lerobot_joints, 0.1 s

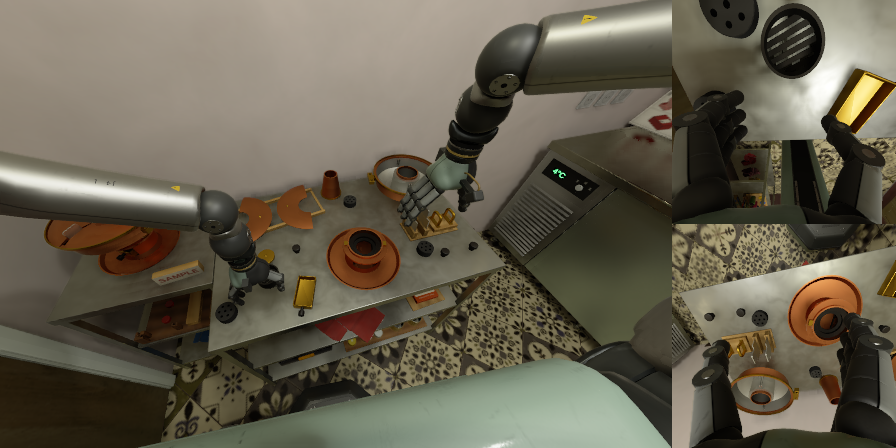R joints -32 133 38 117 -70 30 58, 465 -311 280, 0 0 -100, 0 100 0, 126, tips 0 -75 145, 23 74 147, 0 74 147, -23 74 147. L joints 109 28 -128 119 -57 2 -95, 437 144 72, 0 -1 -100, 0 -100 1, 89, tips 0 54 145, 23 -53 147, 0 -53 147, -23 -53 147. Torso joints 736. Base. Head -10 48. Camera 132 -14 660, 65 -11 -75, -17 -99 0
{"right_j1.pos": -32.3, "right_j2.pos": 133.4, "right_j3.pos": 38.1, "right_j4.pos": 117.1, "right_j5.pos": -69.6, "right_j6.pos": 29.8, "right_j7.pos": 58.5, "right_grip.pos": 100, "right_thumb_x.pos": 0.0, "right_thumb_y.pos": -75.3, "right_thumb_z.pos": 145.1, "right_index_x.pos": 23.0, "right_index_y.pos": 73.6, "right_index_z.pos": 146.7, "right_middle_x.pos": 0.0, "right_middle_y.pos": 73.6, "right_middle_z.pos": 146.7, "right_ring_x.pos": -23.0, "right_ring_y.pos": 73.6, "right_ring_z.pos": 146.7, "left_j1.pos": 108.9, "left_j2.pos": 28.1, "left_j3.pos": -128.1, "left_j4.pos": 118.7, "left_j5.pos": -56.7, "left_j6.pos": 1.7, "left_j7.pos": -94.6, "left_grip.pos": 71, "left_thumb_x.pos": 0.0, "left_thumb_y.pos": 54.2, "left_thumb_z.pos": 145.0, "left_index_x.pos": 23.0, "left_index_y.pos": -52.8, "left_index_z.pos": 146.9, "left_middle_x.pos": 0.0, "left_middle_y.pos": -52.8, "left_middle_z.pos": 146.9, "left_ring_x.pos": -23.0, "left_ring_y.pos": -52.8, "left_ring_z.pos": 146.9, "t1.pos": 735.7, "forward.pos": 0.0, "left.pos": 0.0, "turn_left.pos": 0.0, "pan.pos": -9.9, "tilt.pos": 48.4}

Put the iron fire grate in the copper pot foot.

{"right_j1.pos": -32.3, "right_j2.pos": 133.4, "right_j3.pos": 38.1, "right_j4.pos": 117.1, "right_j5.pos": -69.6, "right_j6.pos": 29.8, "right_j7.pos": 58.5, "right_grip.pos": 100, "right_thumb_x.pos": 0.0, "right_thumb_y.pos": -75.3, "right_thumb_z.pos": 145.1, "right_index_x.pos": 23.0, "right_index_y.pos": 73.6, "right_index_z.pos": 146.8, "right_middle_x.pos": 0.0, "right_middle_y.pos": 73.6, "right_middle_z.pos": 146.8, "right_ring_x.pos": -23.0, "right_ring_y.pos": 73.6, "right_ring_z.pos": 146.8, "left_j1.pos": 108.7, "left_j2.pos": 28.6, "left_j3.pos": -127.7, "left_j4.pos": 118.0, "left_j5.pos": -56.7, "left_j6.pos": 2.2, "left_j7.pos": -93.1, "left_grip.pos": 71, "left_thumb_x.pos": 0.0, "left_thumb_y.pos": 54.3, "left_thumb_z.pos": 144.9, "left_index_x.pos": 23.0, "left_index_y.pos": -53.2, "left_index_z.pos": 146.9, "left_middle_x.pos": 0.0, "left_middle_y.pos": -53.2, "left_middle_z.pos": 146.9, "left_ring_x.pos": -23.0, "left_ring_y.pos": -53.2, "left_ring_z.pos": 146.9, "t1.pos": 735.7, "forward.pos": 0.0, "left.pos": 0.0, "turn_left.pos": 0.0, "pan.pos": -9.9, "tilt.pos": 48.4}
